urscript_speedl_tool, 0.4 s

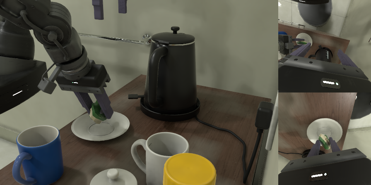R -99 339 624, 24 90 35, -91 9 40, 38. L -78 121 811, 0 100 0, 47 0 88, 110. Camera 397, 0 42 91, 100 0 0

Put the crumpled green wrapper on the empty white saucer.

speedl(in_tool([0.023, 0.008, 0.054, 0.00, 0.00, 0.00]), a=5) # right
rq_move(172) # right
speedl(in_tool([0.000, 0.000, 0.000, 0.00, 0.00, 0.00]), a=5) # left
rq_move(0) # left
